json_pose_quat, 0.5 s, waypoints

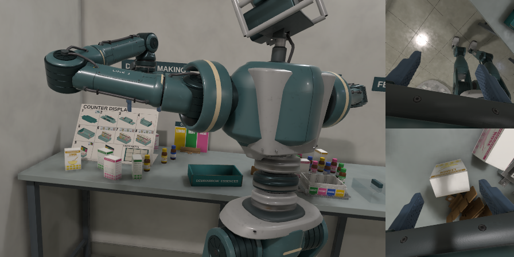R 425 -445 127, -1 0 -100, -96 -27 1, 91. L 316 288 349, 0 -1 -100, 0 -100 1, 90. Base. Camera -551 519 482, 88 -42 -21, -42 -91 7
{"right": {"position": [0.425, -0.445, 0.127], "rotation": [0.000, 0.796, -0.605, -0.004], "gripper": 0.091}, "left": {"position": [0.316, 0.288, 0.349], "rotation": [0.003, 1.000, 0.000, -0.001], "gripper": 0.090}, "base": [0.000, 0.000, 0.000]}

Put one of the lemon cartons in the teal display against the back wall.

{"right": {"position": [0.423, -0.446, 0.088], "rotation": [0.001, 0.795, -0.606, 0.001], "gripper": 0.064}, "left": {"position": [0.316, 0.288, 0.348]}}
